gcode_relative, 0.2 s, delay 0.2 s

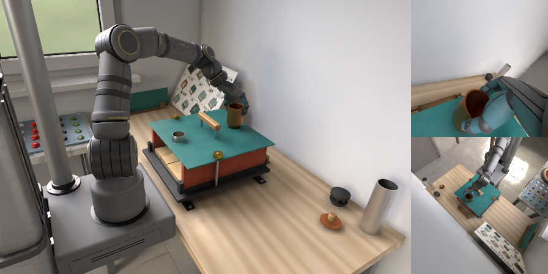R 522 151 213, 21 11 -97, 50 -87 1, 51, tips 14 8 105, 18 71 105, 3 71 105. Base. Camera -42 -590 601, 45 75 -48, 87 -50 4

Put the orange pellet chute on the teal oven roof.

G91 G1 X0.0 Y0.0 Z-4.4 A0.0 B0.0 C0.0 S36.1
